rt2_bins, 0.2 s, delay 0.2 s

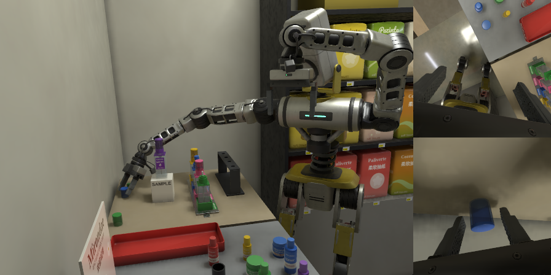R 395 -745 850, 59 -16 -79, 26 96 0, 56. L 404 -10 1237, 0 0 -100, 0 -100 0, 110. Base. Camera 1290 244 1395, -83 -51 -24, -51 86 -5

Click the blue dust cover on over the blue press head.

0 128 128 128 128 128 128 199 128 128 128 128 128 128 0 128 128 128
